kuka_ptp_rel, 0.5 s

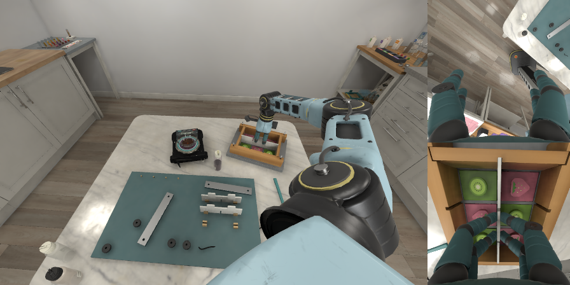R joints 47 80 -68 62 -87 68 -137, 389 -626 66, 0 -1 -100, 46 -89 1, 0, tips 19 -7 130, 19 7 130, -19 6 130, -19 -8 130. L joints 169 69 -135 102 121 -115 109, 359 370 475, 0 0 -100, -19 -98 0, 112, tips 19 66 131, 19 -66 131, -19 -66 131, -19 66 131. Torso joints 811. Base. Head -43 46. Camera 112 -56 653, 51 -48 -71, -68 -73 0

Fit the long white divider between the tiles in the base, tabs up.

R: PTP_REL {A1 -0.01, A2 -0.03, A3 0.03, A4 -0.05, A5 -0.01, A6 0.02, A7 -0.03}
R: GRIP(7.2)
R: SET_thumb({thumb_x 0.2, thumb_y -17.8, thumb_z 6.8})
R: SET_index({index_x 0.0, index_y 27.0, index_z 13.1})
R: SET_middle({middle_x 0.0, middle_y 27.9, middle_z 15.0})
R: SET_ring({ring_x 0.0, ring_y -26.5, ring_z 12.3})
